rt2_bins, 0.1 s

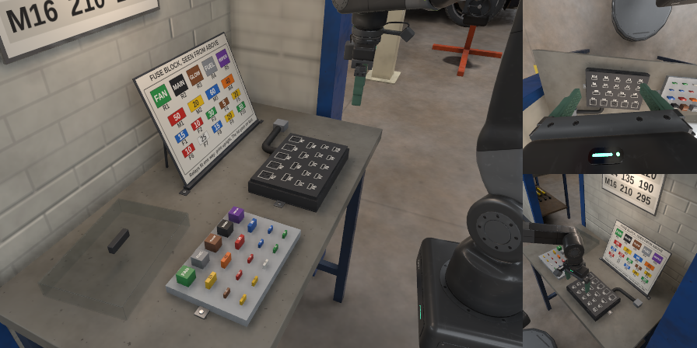R 360 -330 245, 0 0 -100, 0 100 0, 110. Base. Camera 331 631 653, 23 -79 -58, -96 -27 -1

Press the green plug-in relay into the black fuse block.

0 130 128 127 128 129 128 0 142 128 128
